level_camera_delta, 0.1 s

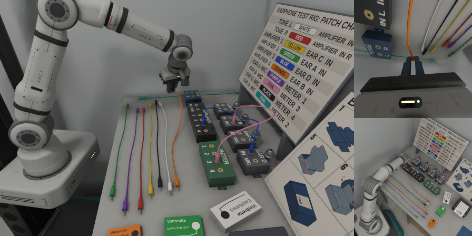R -32 393 860, -20 88 43, -90 1 -45, 10. Camera 1281, -1 53 85, 100 1 0

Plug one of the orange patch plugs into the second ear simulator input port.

R512486483487488493490
